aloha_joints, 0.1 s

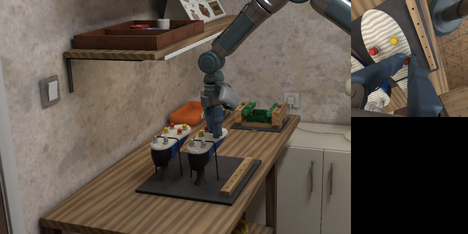R joints 14 47 89 2 48 -50, 617 -141 988, -5 4 -100, -56 83 6, 12. Torso joints 303. Camera 476 1542 1557, 16 -94 -29, -99 -15 -5
[0.249, 0.817, 1.547, 0.042, 0.829, -0.871, 0.14, 0.303]

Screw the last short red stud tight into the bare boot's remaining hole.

[0.256, 0.813, 1.557, 0.082, 0.796, -0.392, 0.10, 0.303]
